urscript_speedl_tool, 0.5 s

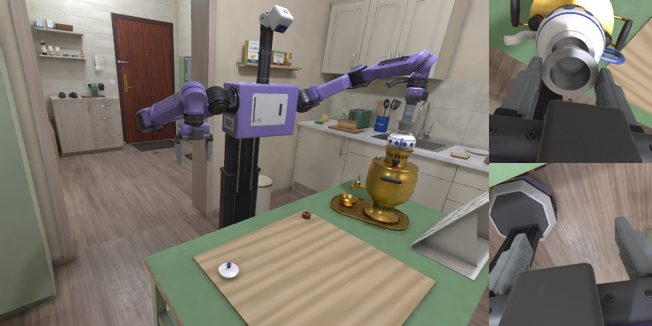R -156 294 837, 0 100 0, -88 0 -48, 94. L 652 140 1011, 0 100 0, -50 0 -87, 61. Base. Camera 578, 2 34 94, 100 -6 0

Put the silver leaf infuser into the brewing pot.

speedl(in_tool([0.000, 0.001, 0.000, 0.00, 0.00, 0.00]), a=5) # right
rq_move(0) # right
speedl(in_tool([0.002, -0.001, 0.070, -0.02, 0.00, 0.00]), a=5) # left
rq_move(148) # left
set_base([0.000, 0.000, 0.000])
